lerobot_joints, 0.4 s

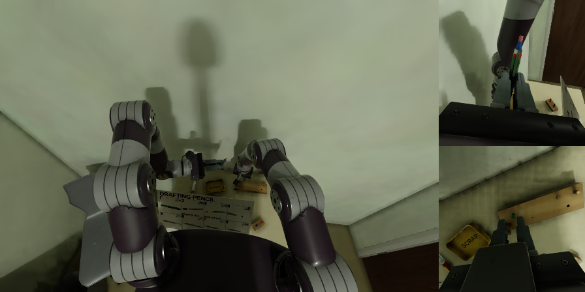R joints -18 67 25 63 -11 18 39, 518 -55 93, 13 -2 -99, -19 -98 -1, 19. L joints 15 37 29 115 -84 -78 162, 413 59 363, 35 -91 -22, -92 -29 -26, 12. Torso joints 864. Base. Camera 19 11 974, 63 8 -78, 13 -99 0
{"right_j1.pos": -17.8, "right_j2.pos": 67.1, "right_j3.pos": 25.4, "right_j4.pos": 62.9, "right_j5.pos": -10.7, "right_j6.pos": 17.7, "right_j7.pos": 38.8, "right_grip.pos": 21, "left_j1.pos": 15.0, "left_j2.pos": 37.5, "left_j3.pos": 29.2, "left_j4.pos": 115.2, "left_j5.pos": -83.5, "left_j6.pos": -77.8, "left_j7.pos": 162.3, "left_grip.pos": 12, "t1.pos": 863.8, "forward.pos": 0.0, "left.pos": 0.0, "turn_left.pos": 0.0}

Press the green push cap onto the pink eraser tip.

{"right_j1.pos": -18.0, "right_j2.pos": 72.2, "right_j3.pos": 24.9, "right_j4.pos": 59.0, "right_j5.pos": -11.3, "right_j6.pos": 16.8, "right_j7.pos": 39.7, "right_grip.pos": 21, "left_j1.pos": 15.0, "left_j2.pos": 37.5, "left_j3.pos": 29.2, "left_j4.pos": 115.1, "left_j5.pos": -83.6, "left_j6.pos": -77.8, "left_j7.pos": 162.4, "left_grip.pos": 0, "t1.pos": 863.8, "forward.pos": -0.1, "left.pos": 0.0, "turn_left.pos": 0.0}
